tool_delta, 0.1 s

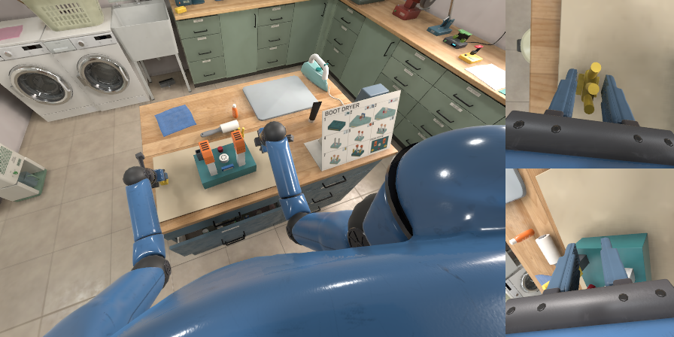R 41 674 546, -14 87 48, 21 50 -84, 31. L -423 767 431, -11 87 49, 98 0 22, 35. Base. Camera 1710, 0 85 53, 100 0 0

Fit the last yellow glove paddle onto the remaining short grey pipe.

R500500500 L499500501 B500500500
